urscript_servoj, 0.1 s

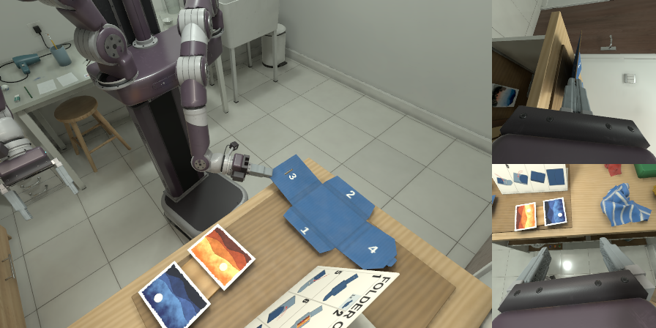R joints 79 15 42 102 85 40 27, 274 -534 1048, 67 -11 -73, -8 -99 7, 94. L joints -51 98 6 56 90 -76 -123, 508 -20 843, 80 55 -23, 31 -6 95, 1. Torso joints 814. Base. Camera 893 -487 1558, -49 47 -74, 75 66 -7
servoj([1.3769, 0.2537, 0.7304, 1.7736, 1.4834, 0.6976, 0.4790]) # right
rq_move(0) # right
servoj([-0.8871, 1.7186, 0.1129, 0.9718, 1.5687, -1.3212, -2.1443]) # left
rq_move(253) # left
set_torso([0.814])
set_base([0.000, 0.000, 0.0000])

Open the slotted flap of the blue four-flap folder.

servoj([1.3769, 0.2522, 0.7310, 1.7748, 1.4842, 0.6975, 0.4780]) # right
servoj([-0.8684, 1.6393, 0.1927, 1.0957, 1.4636, -1.3070, -2.0160]) # left
rq_move(255) # left
set_base([0.000, 0.000, 0.0001])
